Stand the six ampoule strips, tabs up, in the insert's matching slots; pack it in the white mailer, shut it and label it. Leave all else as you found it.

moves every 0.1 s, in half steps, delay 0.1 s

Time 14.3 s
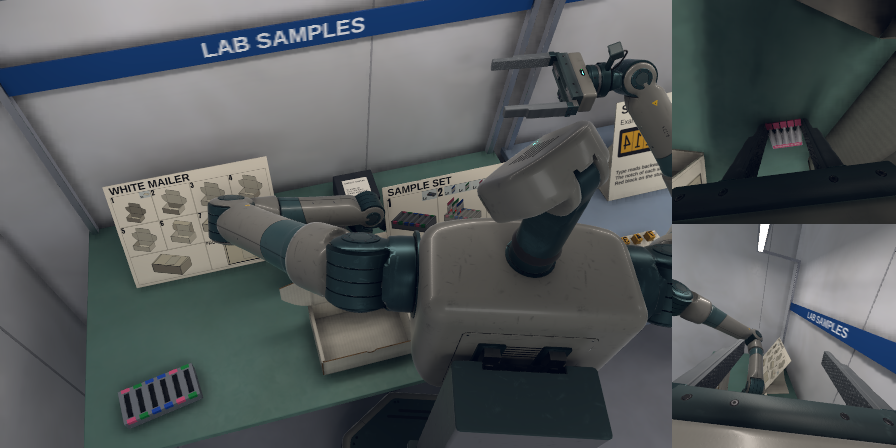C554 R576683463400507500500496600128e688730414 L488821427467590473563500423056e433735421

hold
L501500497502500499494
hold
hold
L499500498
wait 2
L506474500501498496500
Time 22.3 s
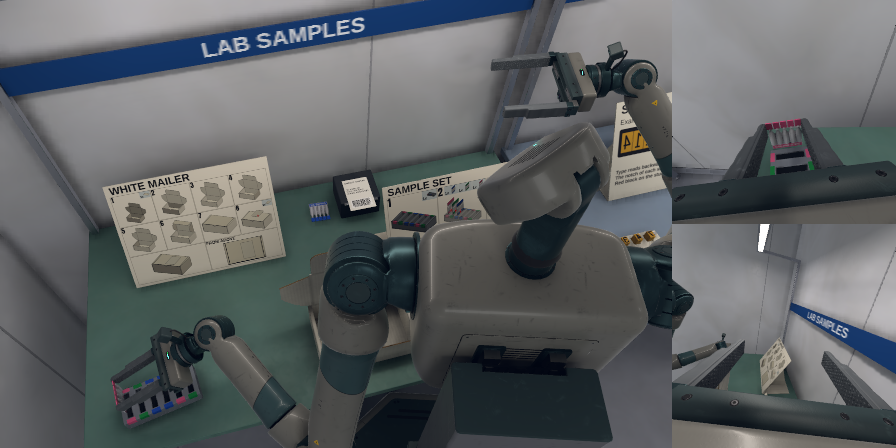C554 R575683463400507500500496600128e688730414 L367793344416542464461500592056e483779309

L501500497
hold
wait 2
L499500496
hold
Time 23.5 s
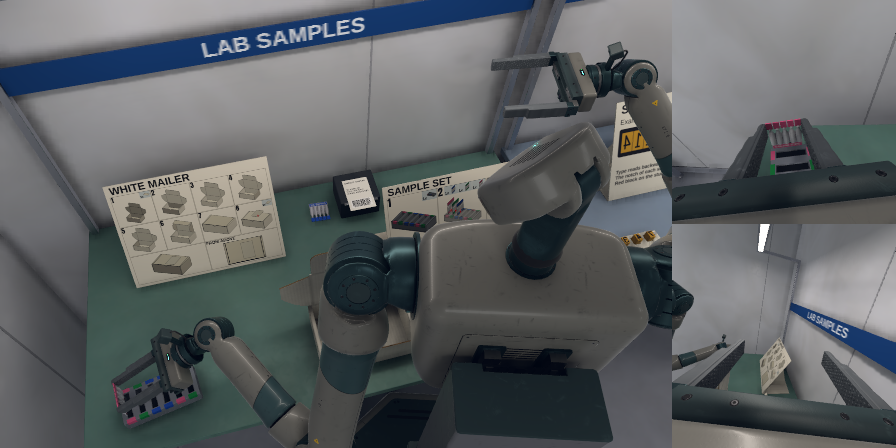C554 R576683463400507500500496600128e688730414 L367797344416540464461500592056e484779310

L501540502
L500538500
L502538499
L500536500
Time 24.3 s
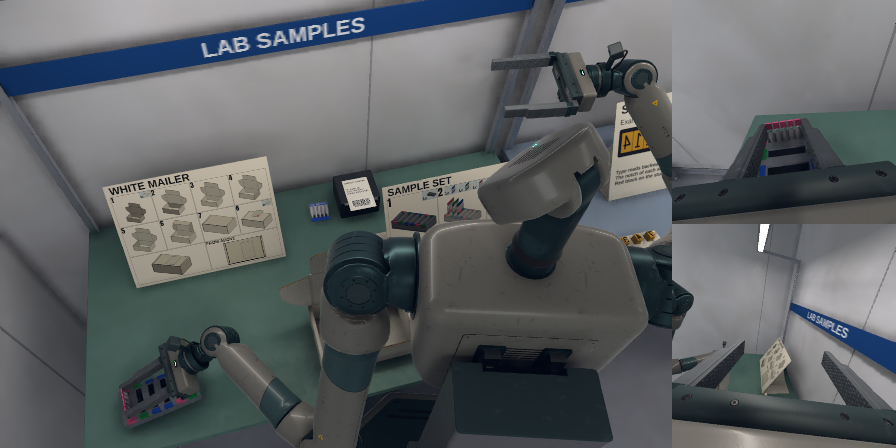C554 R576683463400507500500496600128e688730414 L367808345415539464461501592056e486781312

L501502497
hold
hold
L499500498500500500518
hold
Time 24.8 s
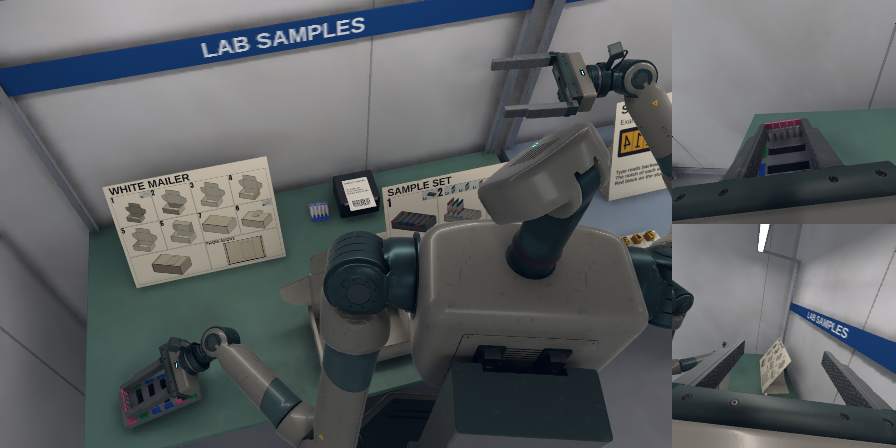C554 R576683463400507500500496600128e688730414 L367808345415539464461501592074e487781312

hold
hold
L507486502
L522464509
L535444532503510503500
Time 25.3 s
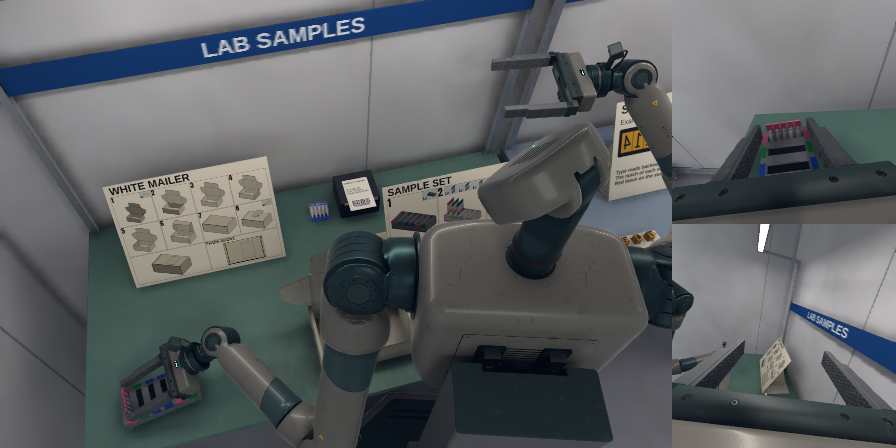C554 R575683463400507500500496600128e688730414 L368806346415539464461501592074e487781312

L540434566505526509500
L539434599510542516506e535488466
L539436622512552521500
L543440633516558522500
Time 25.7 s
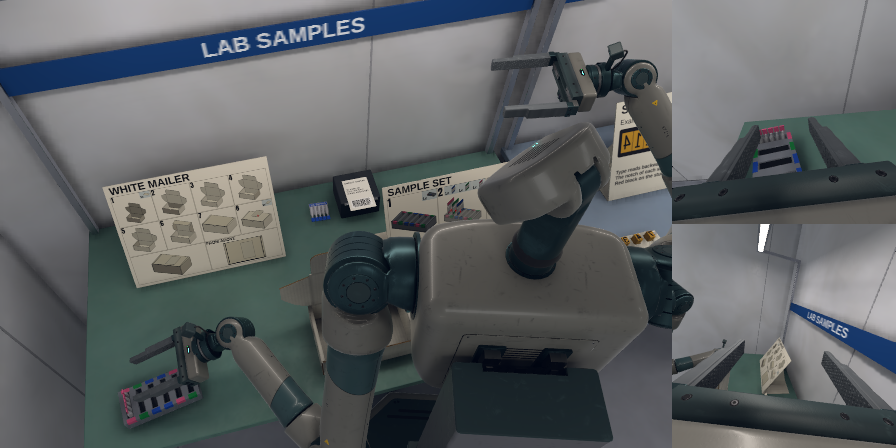C554 R576683463400507500500496600128e688730414 L375796360408534483480494598080e492779307

L545440639516562522500
L548440640518566521500e507470447
L550442641520566520500
L554442640523568517500
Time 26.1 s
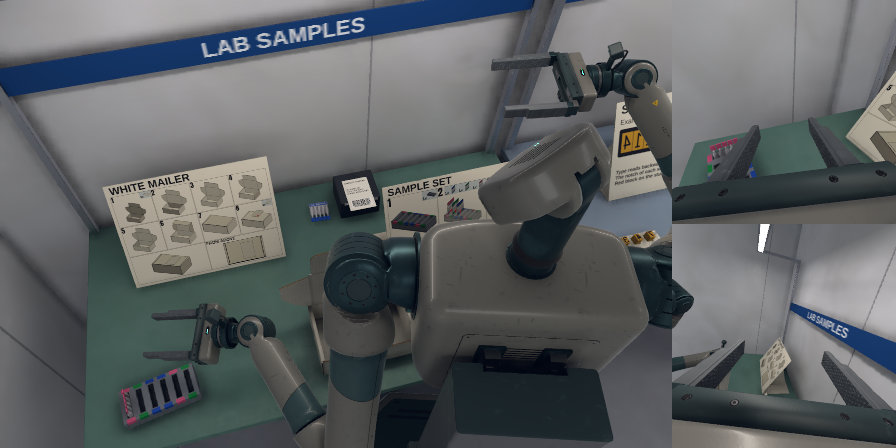C554 R576683463400507500500496600128e688730414 L383786383405522519516484597080e494775299

L558442641523568517500e473470459
L564442639524570515500e461470463
L568444637523572511500e453474474
L573444633524574508500
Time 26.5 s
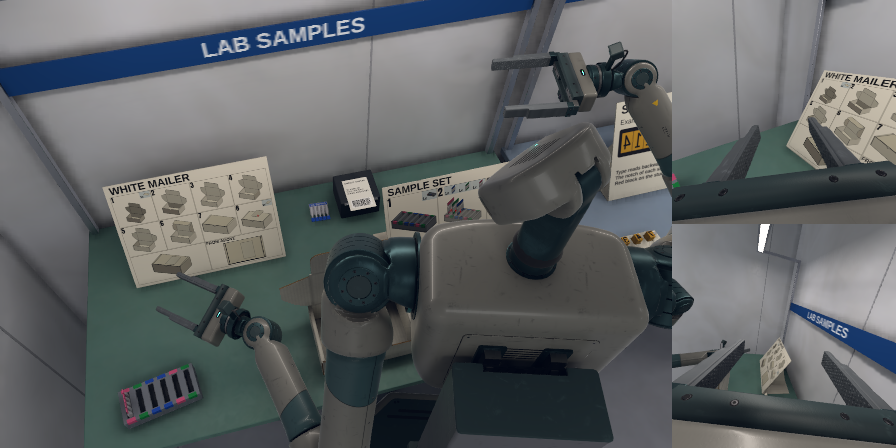C554 R576683463400507500500496600128e688730414 L394776406418509556553475581080e488770293

L577444632523574505500
L582448628522576503500
L587448626521576499500
L592452622518578496500
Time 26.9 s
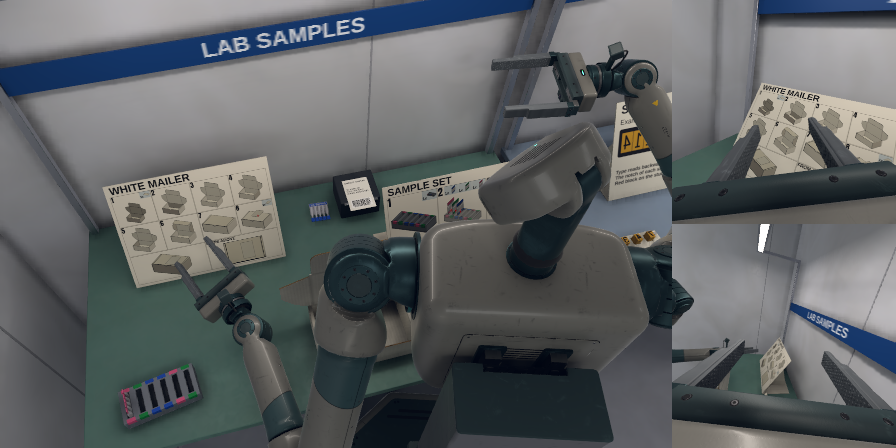C554 R576683463400507500500496600128e688730414 L407767428448499586581468548080e475767292

L598452616515578495500
L605456609512580492500
L613460602509580488500
L622466593504580486500
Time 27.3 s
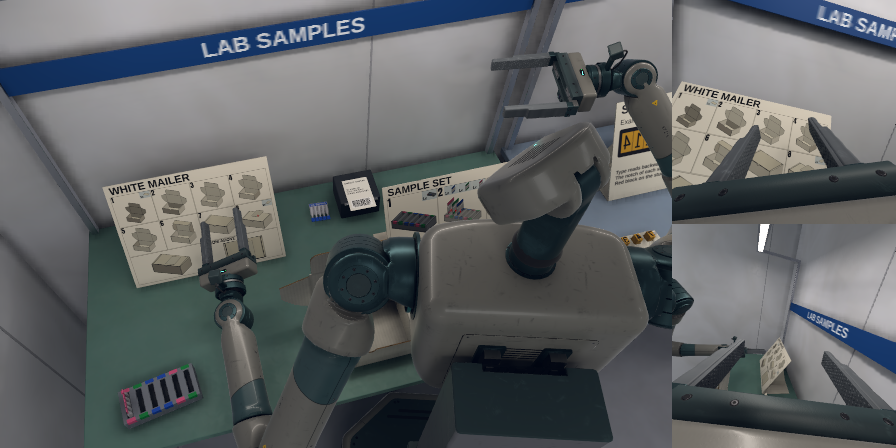C554 R575683463400507500500496600128e688730414 L425760447490492599592461506080e455762298

L634474578497580486500e367460575
L643482562491580486500e367450581
L650490546485580486500
L625496530483566489500
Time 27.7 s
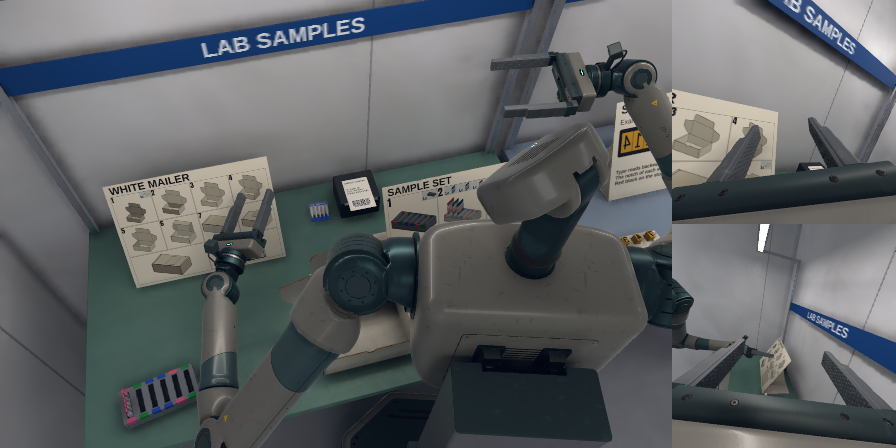C554 R575683463400507500500496600128e688730414 L448756459534494594582453467080e434755311

L579498514487542494500
hold
hold
hold
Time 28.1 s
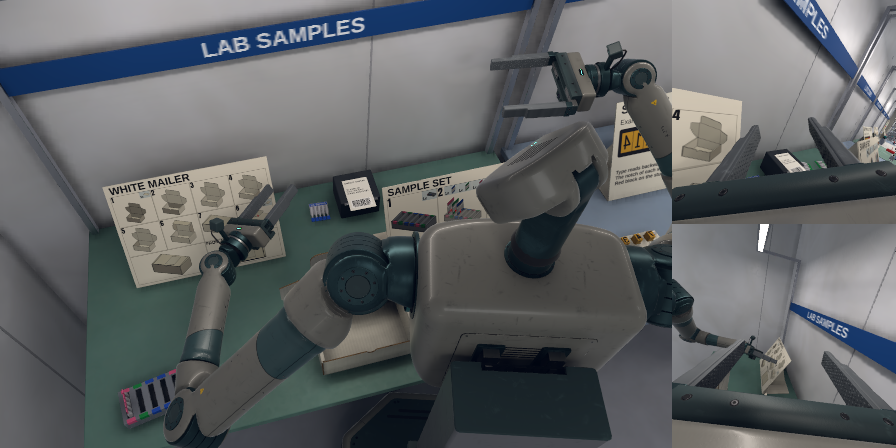C554 R575683463400507500500496600128e688730414 L458756461550498586574449456080e425751318

L501498497500500500500
L509498501497504499500
L551496512490522495500
L597492523479544495500e424452591
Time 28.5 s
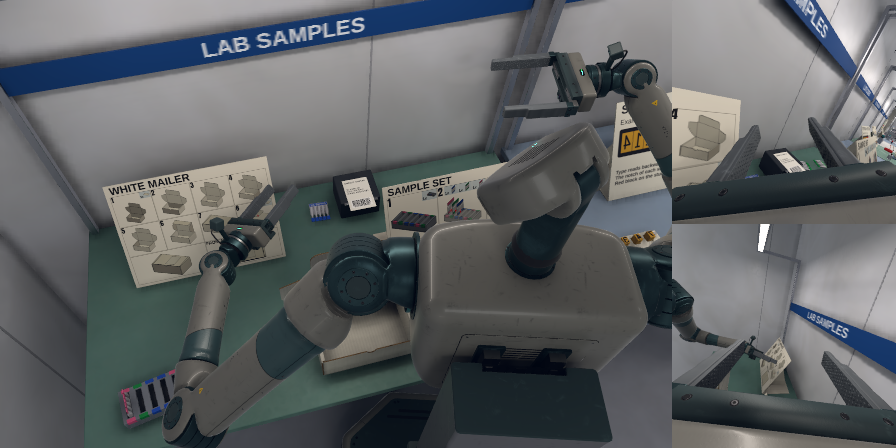C554 R575683463400507500500496600128e688730414 L460756461553499585572447454080e423750319

L630488532466558495500e399426635
L637488534459560498500e394406663
L623488529458552500500e405394663
L602488523463542503500e428402651
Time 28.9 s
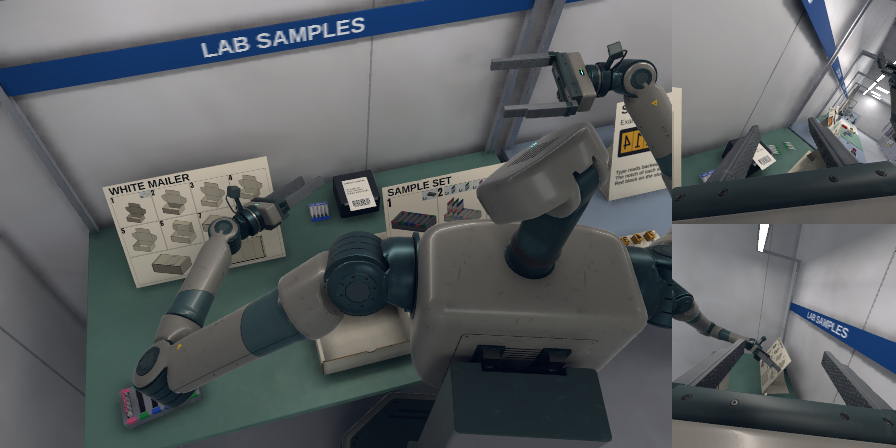C554 R575683464400507500500496600128e688730414 L482755467578512562553435446080e408737343

L585488519466534506500e456426632
L576488518467530508500e478450623
L572488517467526508500e494470615
L571488520467522509500e507488610
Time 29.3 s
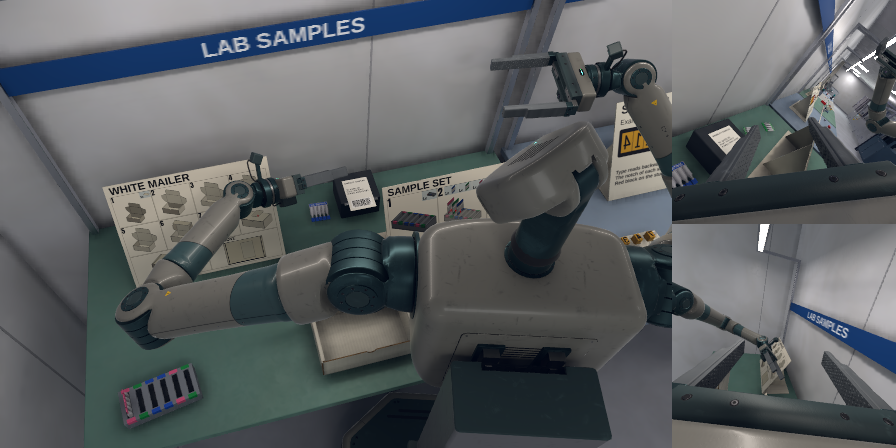C554 R575683463400507500500496600128e688730414 L495753471587525543546426450080e403727364

L569488520466520512500e520508605
L569488522465518515500e531520610
L573486525464516517500
L573486527464514517500
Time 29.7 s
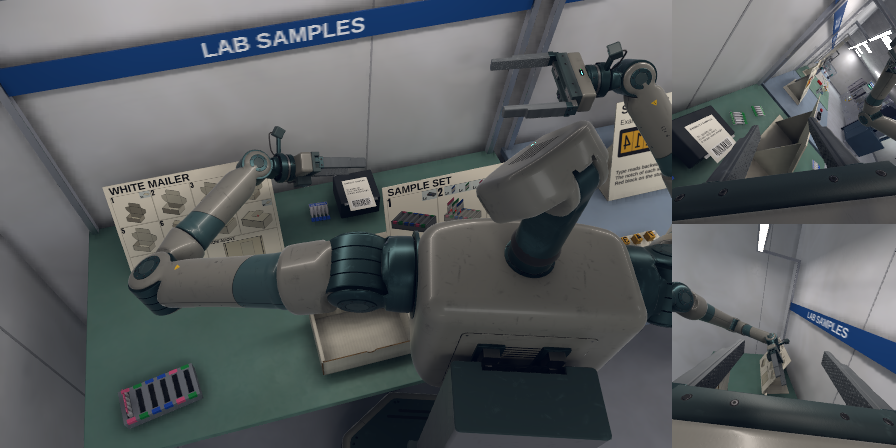C554 R575683463400507500500496600128e688730414 L507752474588538527546421460080e407728382

L576484528461512520500
L581484531458510525500
L584480534456506531500
L592478539453502536500
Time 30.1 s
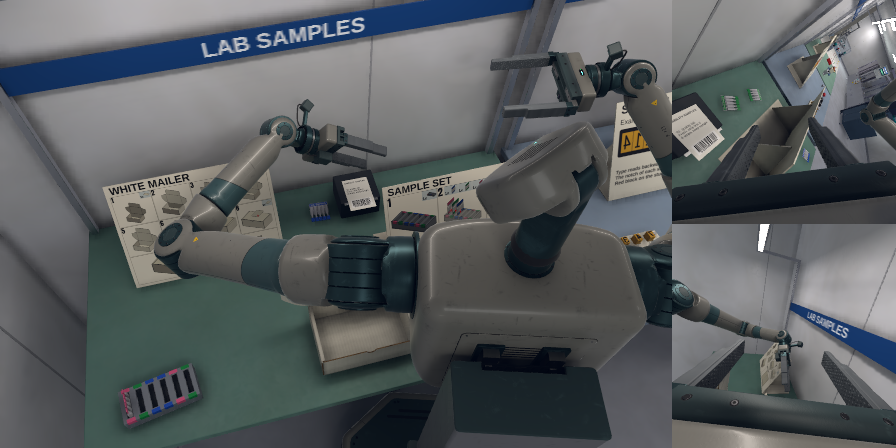C554 R575683463400507500500496600128e688730414 L520749480583554510555420476080e416729404

L599478546451496541500
L605484552450490550500
L609492555452482555500
L609508555456474560500
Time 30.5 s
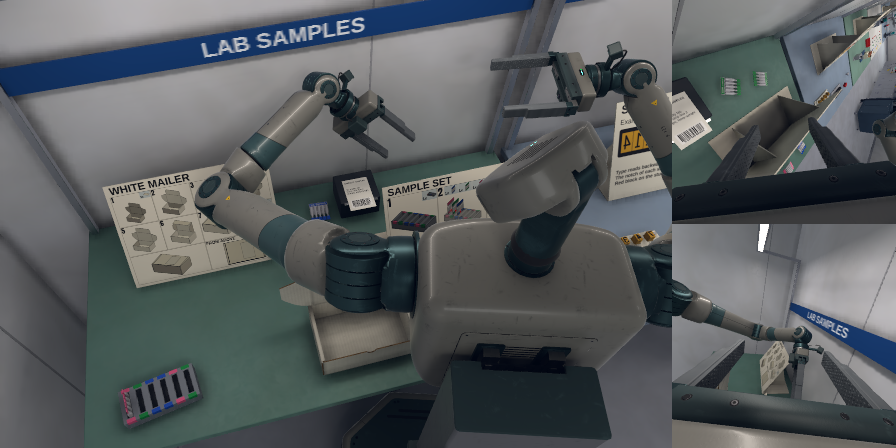C554 R575683463400507500500496600128e688730414 L537747488566575494575434501080e438722433

L604524554461466563500
L593548552469460562500
L580570546477456561500
L562592537485450560500
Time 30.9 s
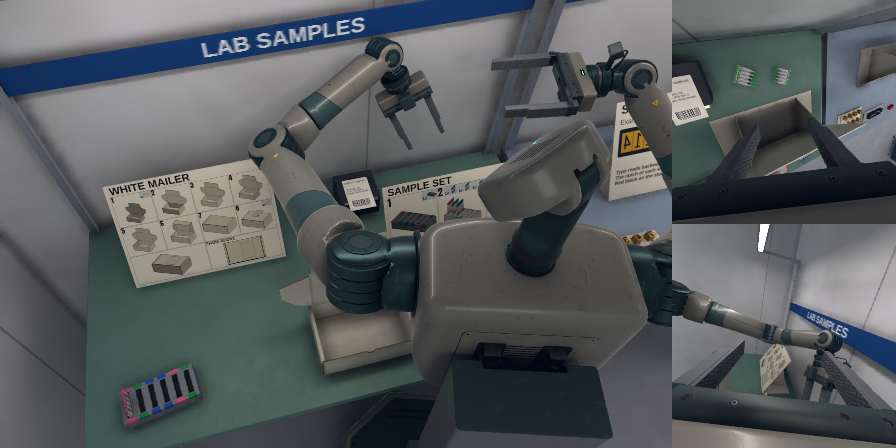C554 R576683463400507500500496600128e689730414 L554754497538592487590467529080e466713452

L545606531492446560500
L528616524500442559500
L512624517506442557500e614514515
L502626512513440555500
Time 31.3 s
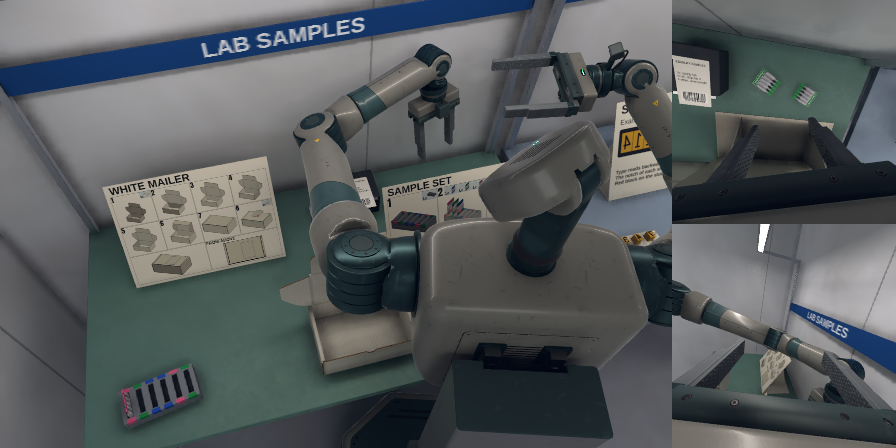C554 R576683463400507500500496600128e689730414 L561773502507599491582500558080e488712457

L494626506519440553500
L486624503526440548500
L483624500533440546500
L478622499538440542500
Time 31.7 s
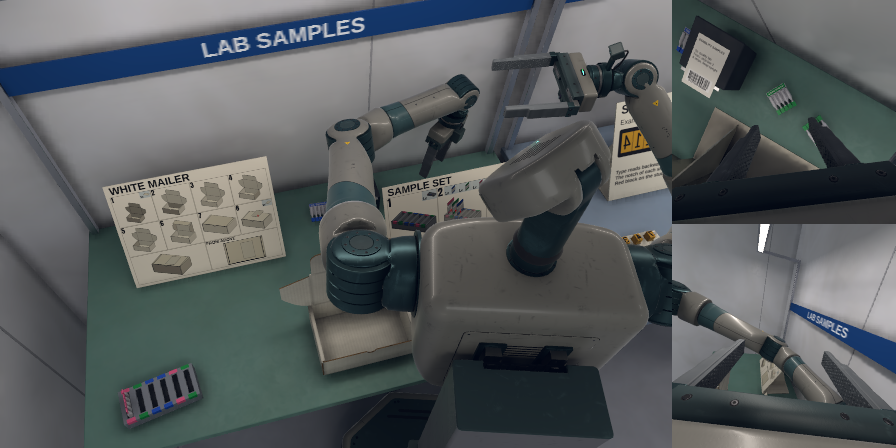C554 R576683463400507500500496600128e689730414 L559793504479598501554511583080e503719456

L475618496541444538500
L479588495533458527500e563546475
L487552494520478514500
hold
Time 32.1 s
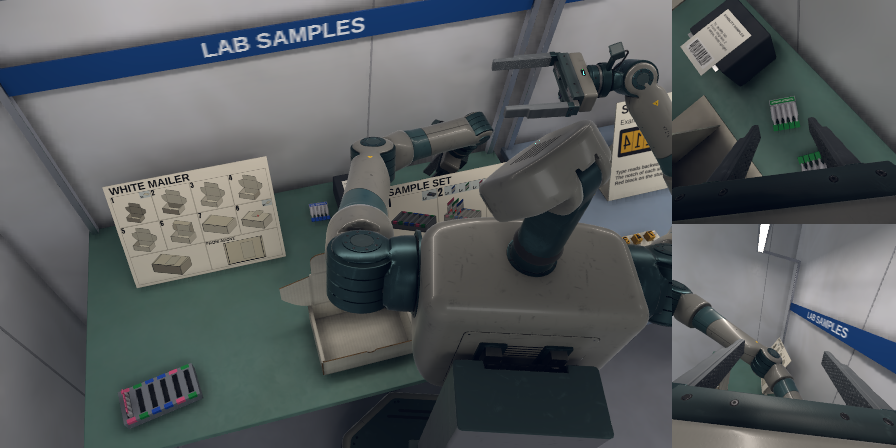C554 R576683463400507500500496600128e689730414 L556809504460591511529501596080e513727452

hold
L496502495502500499500
hold
hold
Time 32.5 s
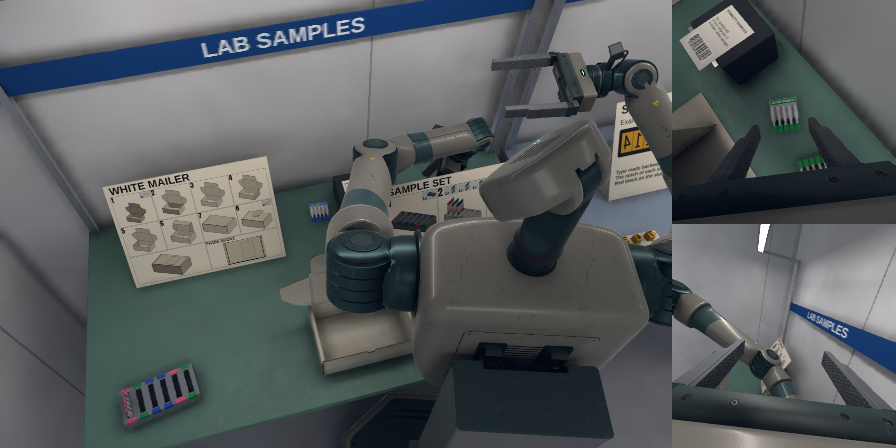C554 R576683463400507500500496600128e688730414 L556810504459591512529500596080e513727452

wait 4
L497496497
hold
hold
L497498499
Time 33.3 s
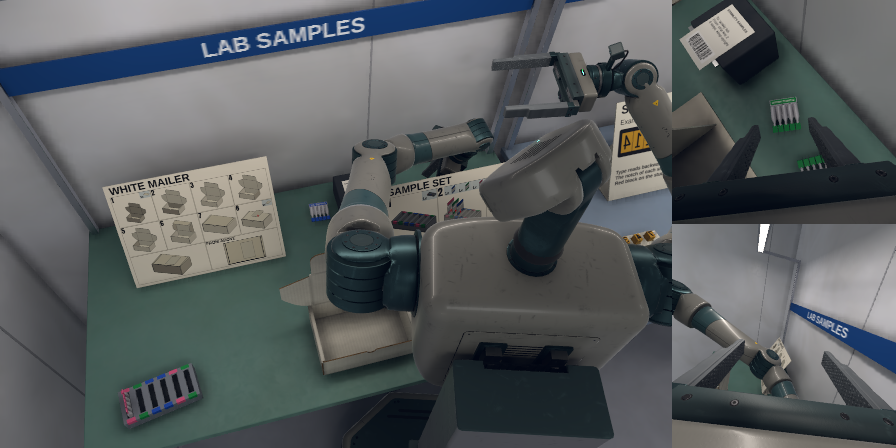C554 R576683463400507500500496600128e688730414 L556810504459591512528500596080e513727452

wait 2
L494520500500500500494
L490542501
L486556503500500500497
L489552504
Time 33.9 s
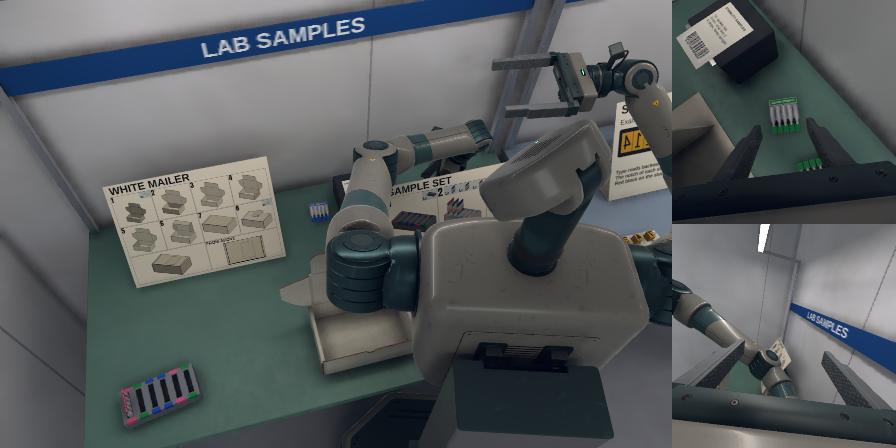C554 R576683463400507500500496600128e688730414 L555814504459591512528500596071e515730450

L491538503
L494528500
hold
hold
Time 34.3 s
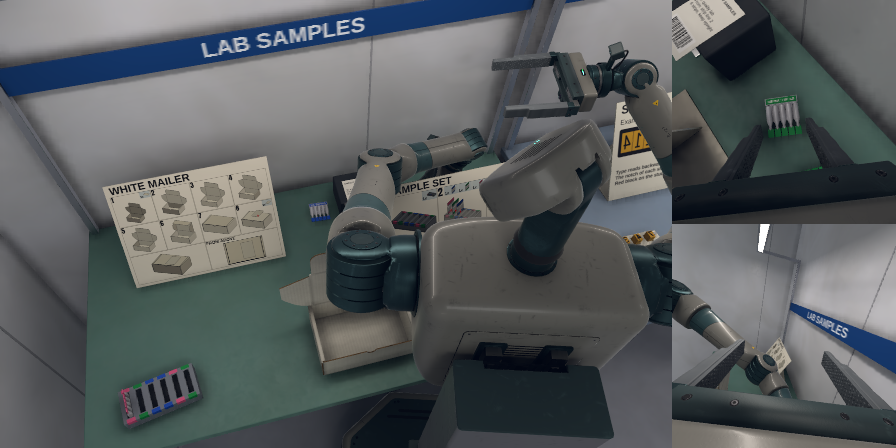C554 R576683463400507500500496600128e688730414 L554821505459591512528500596071e516732448

hold
L497498497500502500494
hold
L497498497500500500494
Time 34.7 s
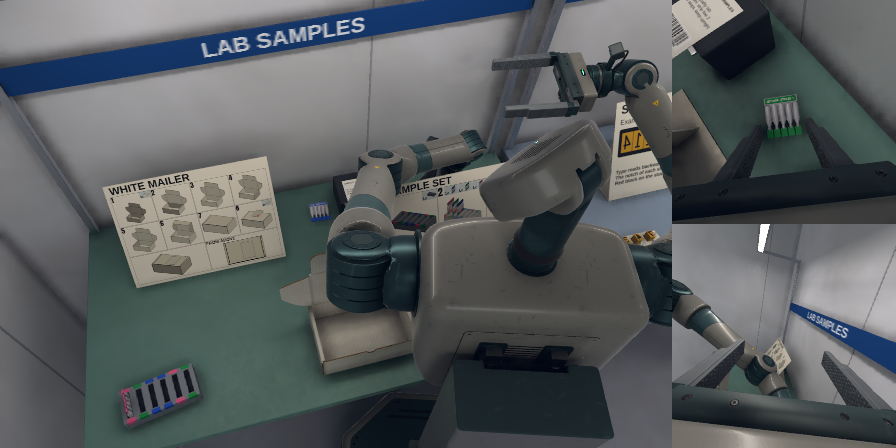C554 R576683463400507500500496600128e688730414 L554821505459591512529500596065e516733448

hold
L497498499500500500494
hold
L497498499500500500494
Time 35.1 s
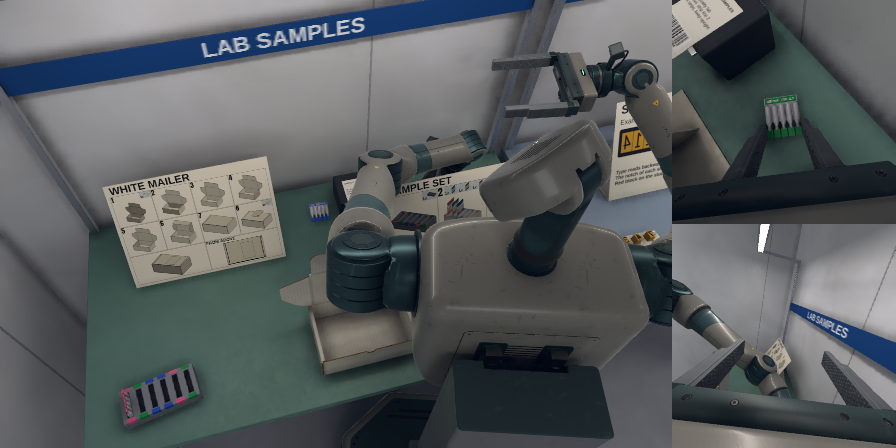C554 R576683463400507500500496600128e688730414 L554821505459590512529500596056e516733448

hold
L497498497499500498494
hold
hold
hold
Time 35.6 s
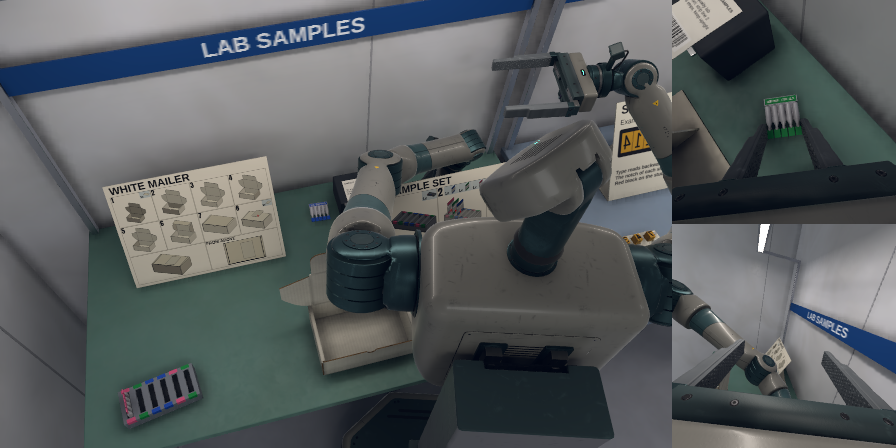C554 R576683463400507500500496600128e688730414 L554821505460591512529500596056e516733449

L495472498498502501500
L486444496493506498500
L464412496482520496500e436454529
L441398489469534492500e406442533
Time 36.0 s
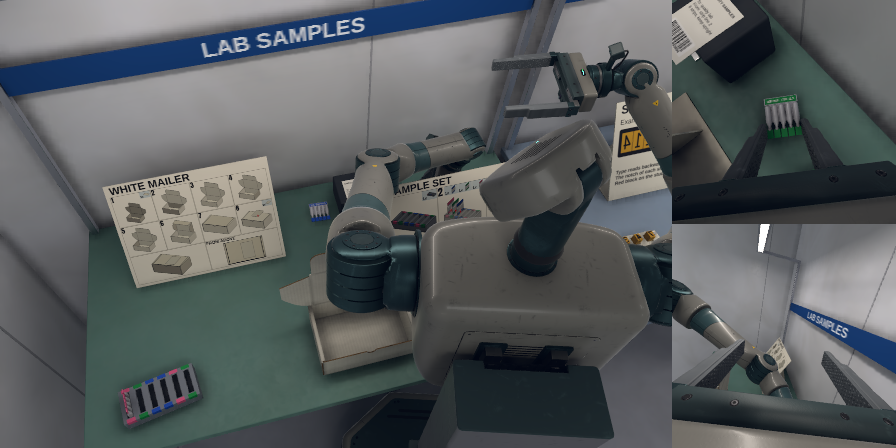C554 R576683463400507500500496600128e688730414 L553816505460591511531502595056e511729451

L422392483461544491500e392436530
L413392476457548488500e387438521
L407398465457548486500e383444510
L402408452458550483500e377452499
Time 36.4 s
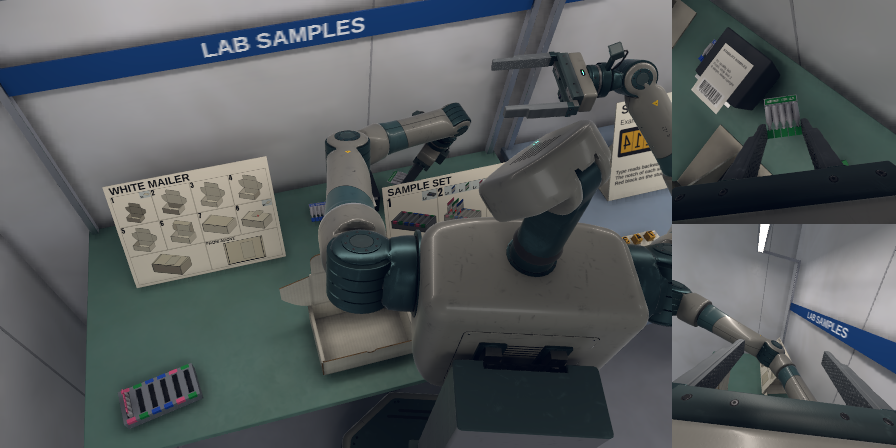C554 R576683463400507500500496600128e688730414 L541799503467594501554518582056e490719455

L396430435459550481500e370466487
L392452422463550479500
L388474412467546480500
L387486409469544479500
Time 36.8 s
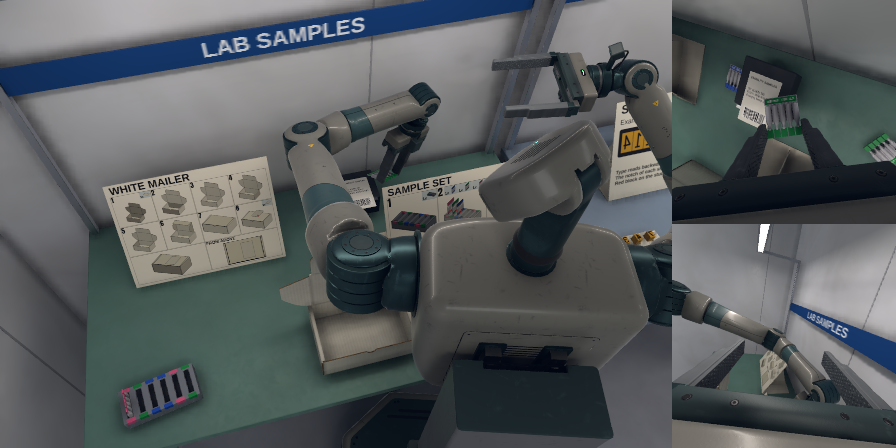C554 R576683463400507500500496600128e689730414 L524788493476596489577526558056e466715452

L386494407472542480500
L387498409474540482500
L387500409479538482500
L386500411481536481500e387486426
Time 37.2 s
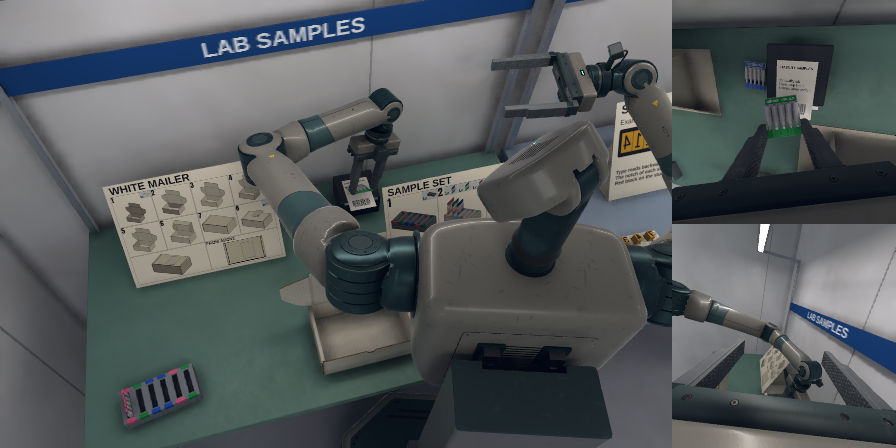C554 R576683463400507500500496600128e689730414 L505787479483596480591524533056e445714441

L385502409483534483500
L386502411484532484500
L386504411486530486500
L386504413487530488500
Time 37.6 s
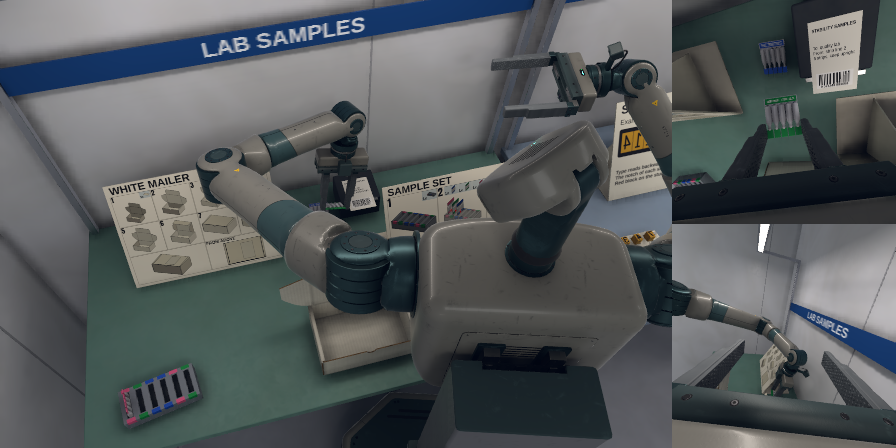C554 R575683463400507500500496600128e688730414 L485787464487596474598516512056e426711427

L384504414488530491500
L386504411489530493500
L387504409490530495500
L389504408490528497500
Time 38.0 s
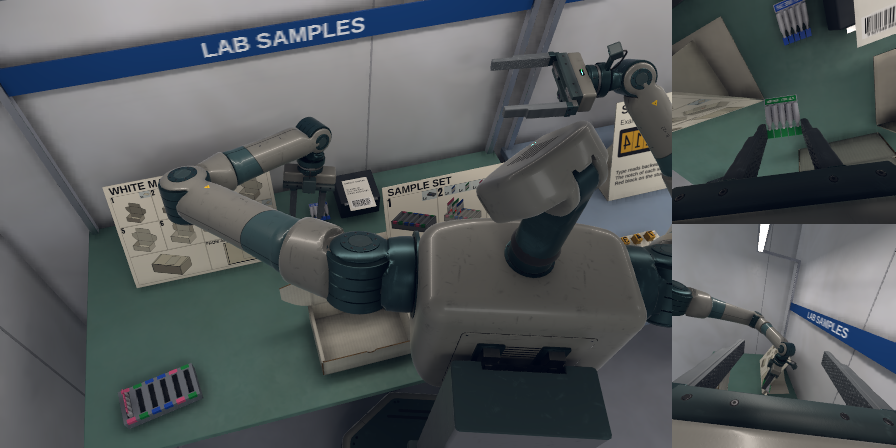C554 R575683463400507500500496600128e688730414 L465788450488595470599511494056e412707411

L390504405491528499500
L391502403492528501500
L394502400491530503500
L396502399489530506500
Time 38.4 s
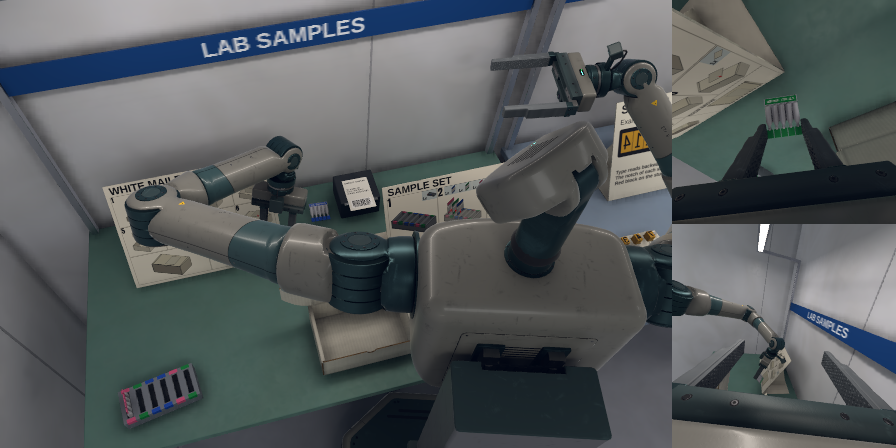C554 R575683463400507500500496600128e688730414 L446789435484593467597509477056e402701394

L397502396489530510500
L399500394488530513500
L400500391486530514500
L402500391486530514500
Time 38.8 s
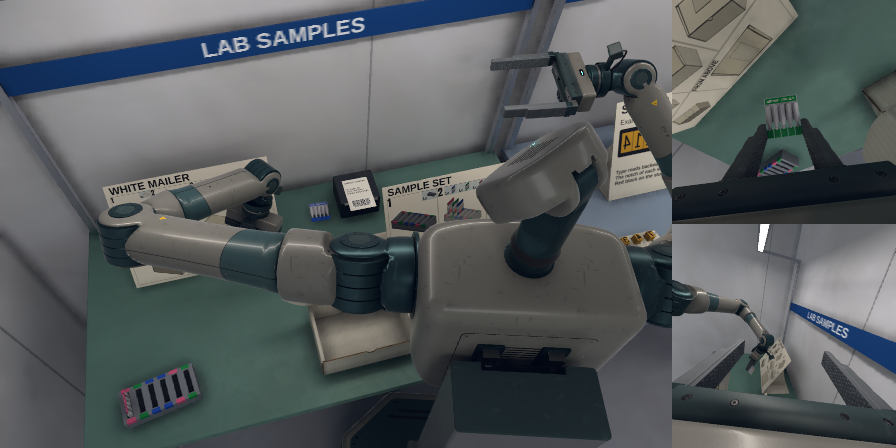C554 R575683463400507500500496600128e688730414 L428790418473590466591512459056e396694380

L403500388483532517500
L405498387481532517500
L408496384480532520500
L410496383478532521500
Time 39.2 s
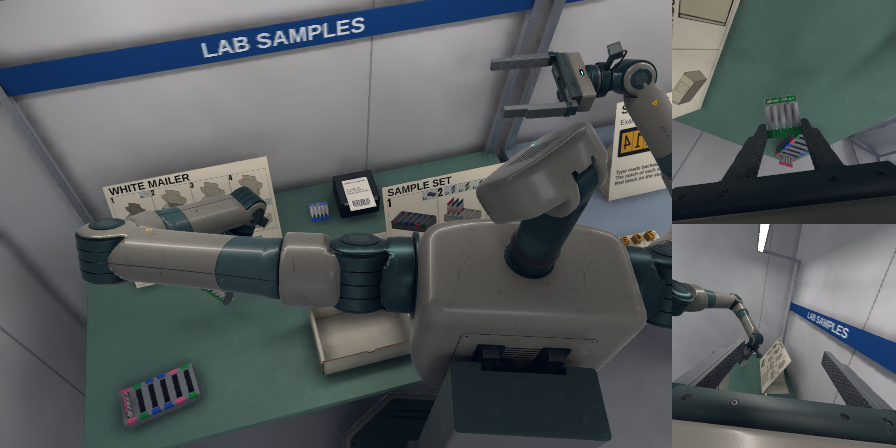C554 R575683463400507500500496600128e688730414 L411791400458583463580515442056e394688368

L412496383476532521500
L414494382474534522500
L414492382472532523500
L417492381470532523500
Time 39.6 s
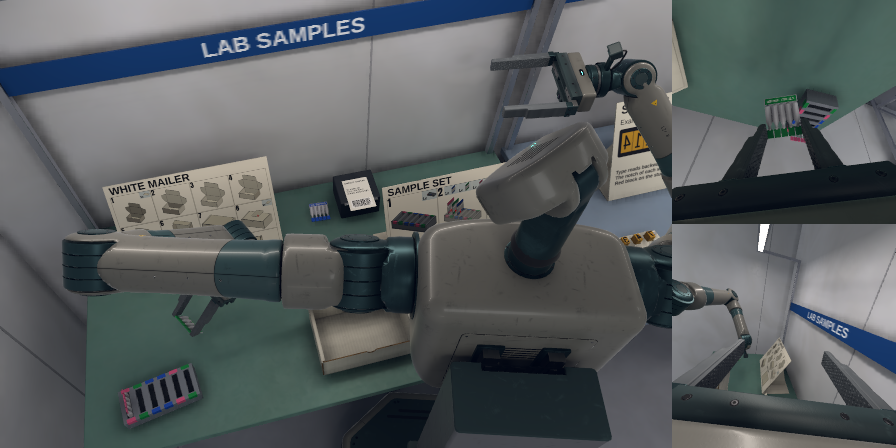C554 R575683463400507500500496600128e688730414 L396790380441572462566515426056e393683361

Re498500501 L419492378466532525500e500496483
L421492378464532525500
L422492377464530525500
L429490383466526523500
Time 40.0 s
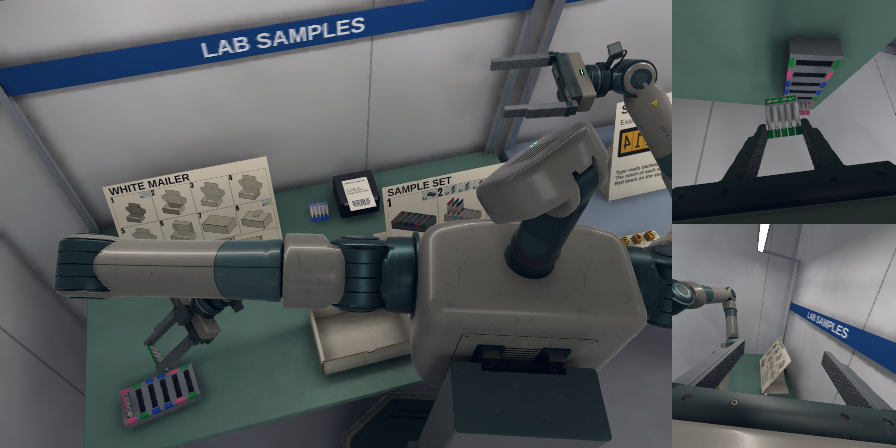C554 R575683463400507500500496600128e688730414 L381790361425555463549508413056e393682359

L451492416474518518500
L476494456486510509500
hold
hold
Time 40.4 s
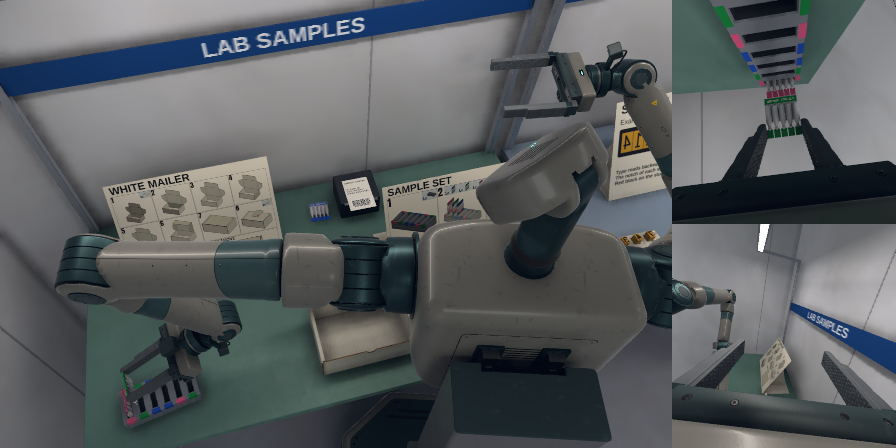C554 R575683463400507500500496600128e688730414 L373789348416542465539500408056e393685360

hold
hold
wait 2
L506498498
hold
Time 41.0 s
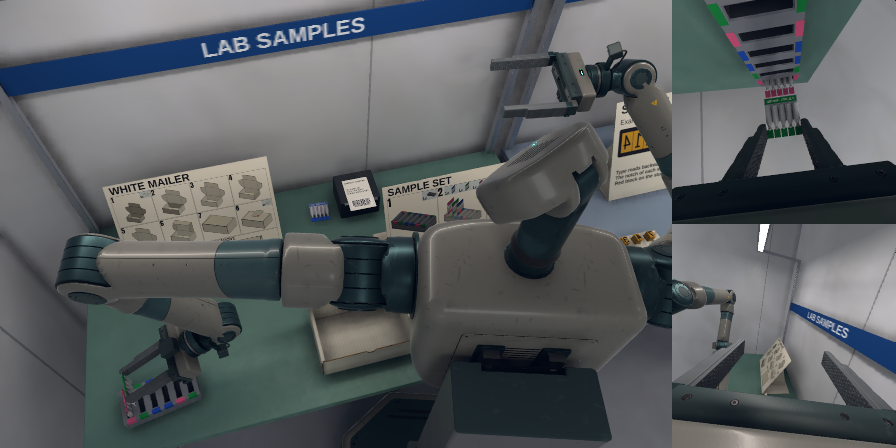C554 R575683463400507500500496600128e688730414 L373789348417542465539500408056e393685360

hold
hold
hold
L502516499
L502536499501500502500
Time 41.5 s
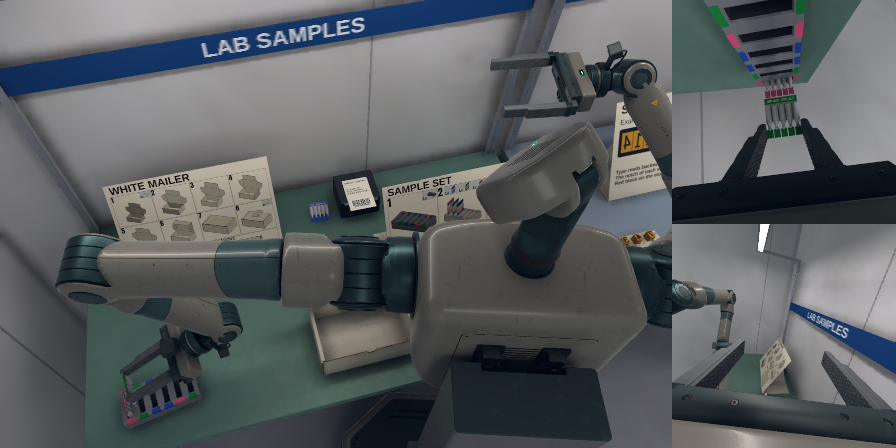C554 R575683463400507500500496600128e688730414 L373789348417542465539500408056e393685360

L502550499
L502552499
L501550497503500501500
L503548497
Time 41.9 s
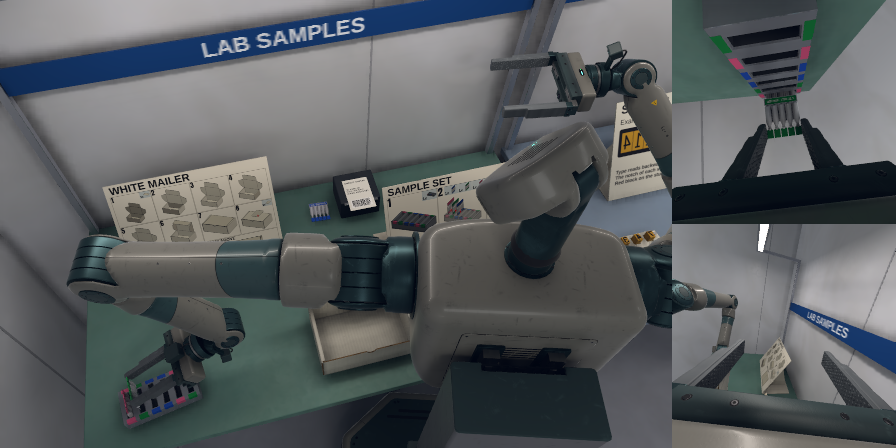C554 R575683463400507500500496600128e688730414 L373798348416541465539500408056e394694365

L503544497
L504542499500500500500
L502536499
L501528497
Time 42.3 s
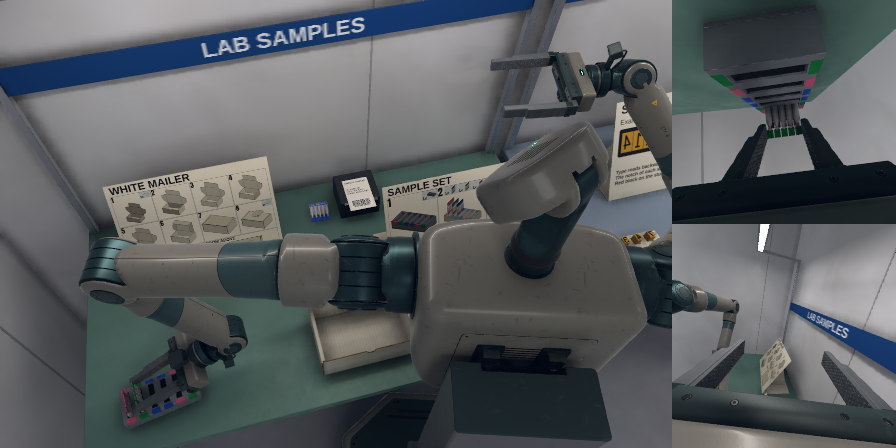C554 R575683463400507500500496600128e688730414 L373806348416541465539501408056e395701368

L501516497
hold
hold
hold
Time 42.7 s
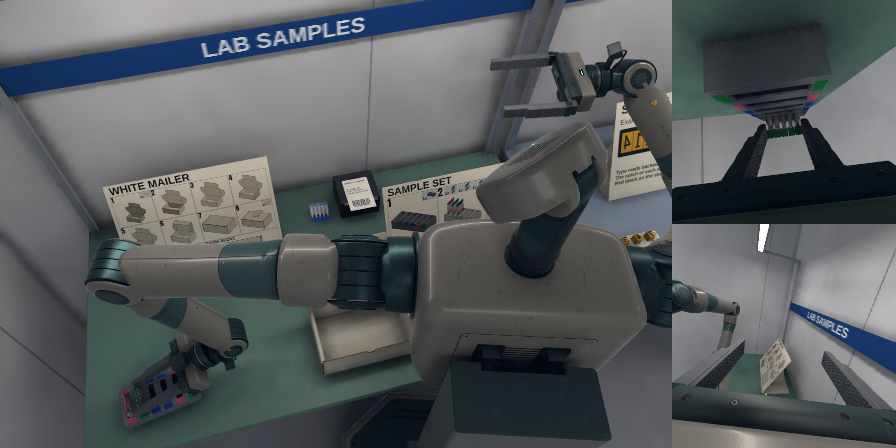C554 R575683463400507500500496600128e688730414 L373808348416541465539501408056e396703369

L502498499500500500518
hold
hold
hold
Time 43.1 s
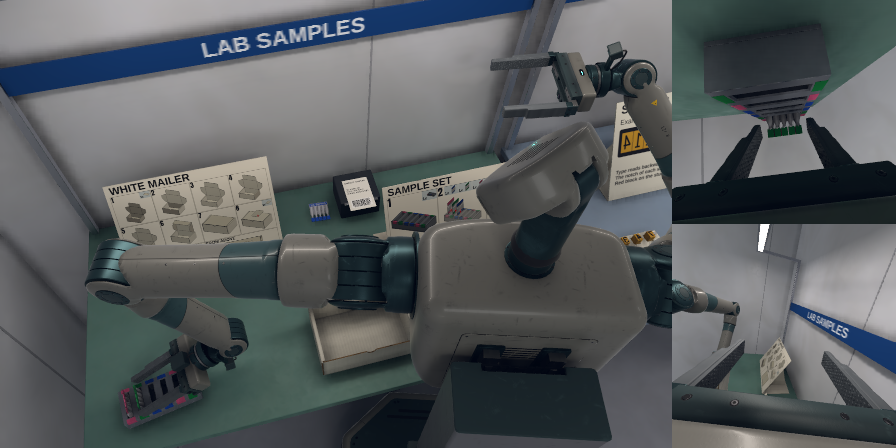C554 R575683463400507500500496600128e688730414 L373808348416541465539501408074e396703369

L504494499
L517474505
L531454515502498499500
L547450543502492493500
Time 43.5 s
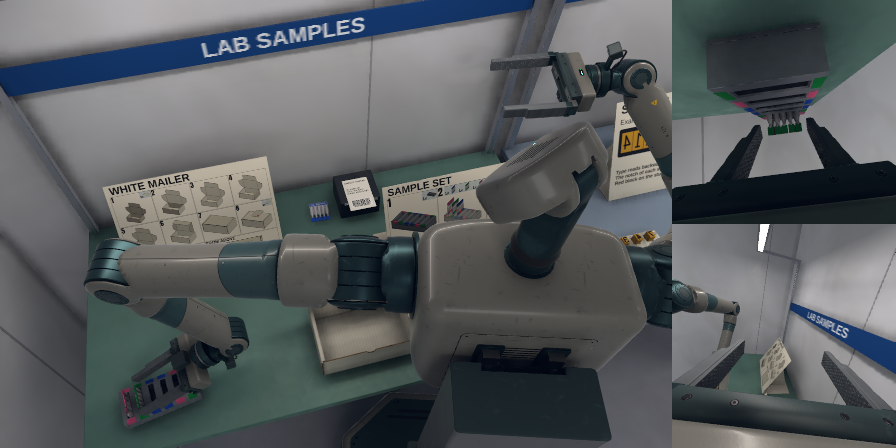C554 R575683463400507500500496600128e688730414 L375805349416542465539501408074e395701368

L559458570504484488497
L566472597507476483500
L570482609510472481500
L572488614512472481500
